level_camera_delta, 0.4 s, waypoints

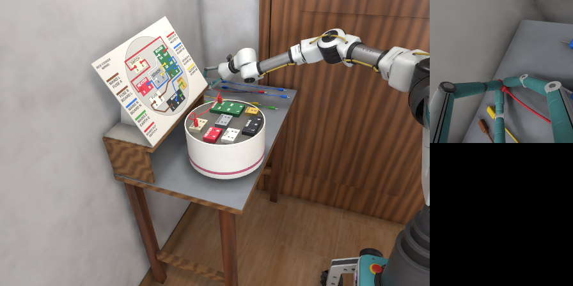R -109 786 1472, -71 59 39, 51 81 -29, 5, tips 0 -6 197, 10 4 198, -10 2 198. Base. Camera 1553, -4 61 79, 100 7 0

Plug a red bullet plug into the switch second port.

R506462496500500500495t500503499i487495495m513496495
